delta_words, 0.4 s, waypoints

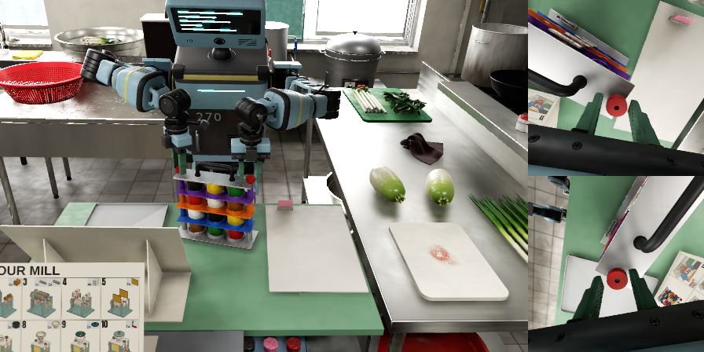R -243 645 1240, 0 100 0, 52 0 -85, 38. L -24 648 1188, 0 100 0, 100 0 9, 38. Base. Camera 1733, 1 47 88, 100 -3 0

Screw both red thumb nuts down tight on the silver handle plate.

R right 1 up 1 ccw 53 L right 0 ccw 53 tipleft 1 B500500500
